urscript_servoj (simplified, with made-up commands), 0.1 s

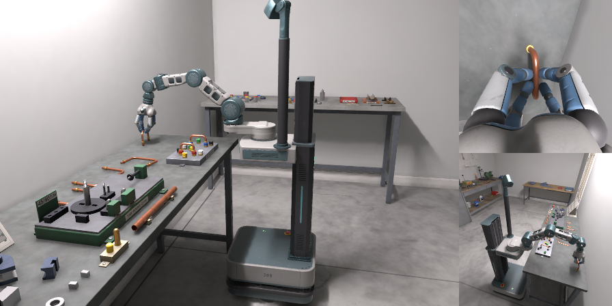R joints -5 8 44 63 -5 61 39, 770 4 87, 20 3 -98, 78 -61 14, 23, tips 0 -19 158, 22 0 158, 0 23 158, -18 0 158. Torso joints 577. Base. Camera -234 2033 606, 22 -93 -29, -97 -23 -2
servoj([-0.0957, 0.1460, 0.7692, 1.0982, -0.0794, 1.0696, 0.6821])
rq_move(219)
set_thumb([0.000, -0.019, 0.158])
set_index([0.022, 0.000, 0.158])
set_middle([0.000, 0.023, 0.158])
set_ring([-0.018, 0.000, 0.158])
set_torso([0.577])
set_base([0.000, 0.000, 0.0000])

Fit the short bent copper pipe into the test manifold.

servoj([-0.0959, 0.1461, 0.7688, 1.0992, -0.0793, 1.0691, 0.6819])
rq_move(251)
set_thumb([0.000, -0.005, 0.152])
set_index([0.003, 0.000, 0.149])
set_middle([0.000, 0.004, 0.149])
set_ring([-0.004, 0.000, 0.150])
set_base([0.000, 0.000, 0.0004])
